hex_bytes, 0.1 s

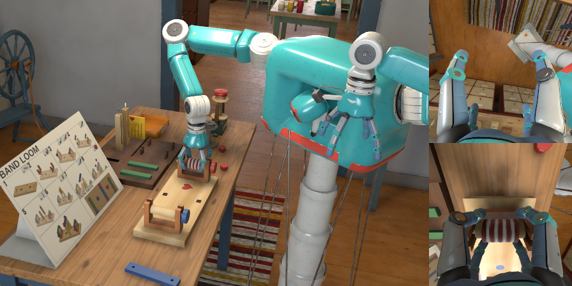R -17 831 1459, 1 100 -1, 49 -1 -87, 68, tips 0 -40 123, 41 0 123, 0 41 123, -41 0 123. L 333 480 975, 0 100 0, -68 0 73, 126, tips 0 73 123, 73 0 123, 0 -73 123, -73 0 123. Base. Camera 915, 3 46 89, 100 -6 0

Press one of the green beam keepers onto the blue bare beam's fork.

7EE7F87737FB80983A756800800800800800800800800800800800800800800800800800800000800800800800800800800800800800800800800800800
